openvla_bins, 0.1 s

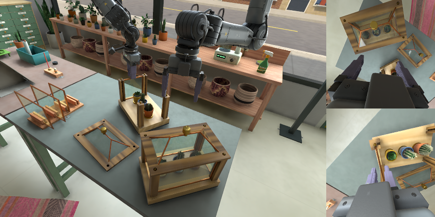R -162 -174 899, -7 79 61, 51 56 -66, 24. L 55 -46 571, -10 87 48, -98 -16 9, 94. Base. Camera 607, 8 -79 -61

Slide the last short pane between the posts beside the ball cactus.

114 125 120 127 138 136 64 128 128 128 128 128 128 255 128 128 128
